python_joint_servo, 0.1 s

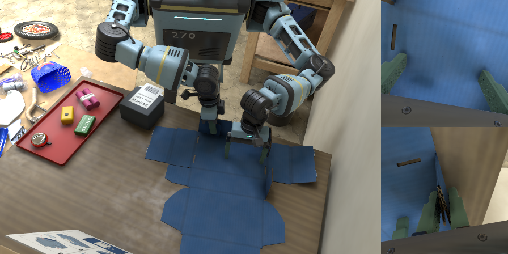R joints 124 7 -103 89 -84 66 -1, 485 70 35, 4 20 -98, -99 14 -1, 14. L joints 101 32 -73 89 68 -90 46, 591 169 16, 18 -2 -98, -13 -99 0, 104. Torso joints 396. Base. Camera 1291 -36 906, -68 2 -73, -2 100 5
right.servo_j([2.164, 0.123, -1.793, 1.547, -1.458, 1.160, -0.025])
right.gripper.move(0.014)
left.servo_j([1.758, 0.560, -1.276, 1.552, 1.190, -1.572, 0.796])
left.gripper.move(0.104)
torso.move(0.396)
base.move(0.000, 0.000, 0.000)

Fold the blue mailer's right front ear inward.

right.servo_j([2.158, 0.118, -1.789, 1.531, -1.445, 1.165, -0.043])
right.gripper.move(0.006)
left.servo_j([1.740, 0.555, -1.288, 1.537, 1.179, -1.550, 0.789])
